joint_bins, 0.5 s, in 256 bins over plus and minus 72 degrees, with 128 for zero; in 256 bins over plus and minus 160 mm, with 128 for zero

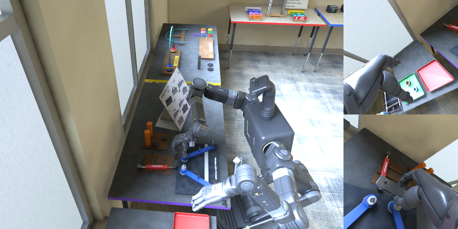R joints 113 20 -104 110 65 -92 114, 499 -50 130, 1 0 -100, 92 -40 1, 27, tips 15 25 124, 23 68 125, 7 67 125, -10 42 56, -22 41 51. L joints 111 76 -55 90 91 -99 4, 451 460 371, 0 0 -100, -98 21 0, 96, tips 15 12 123, 21 -106 124, 4 -106 125, -13 -107 122, -28 -104 102. Torso joints 185. Base. Camera 664 1043 1313, -8 -77 -63, -99 10 0

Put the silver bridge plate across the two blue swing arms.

125 131 124 137 119 137 123 33 128 128 128 128 128 128 128 128 128 128 128 128 128 128 128 128 128 128 128 128 128 128 255 128 128 128 128 128 128 128 128 128 128 128 128 128 128 128 128 128 128 128
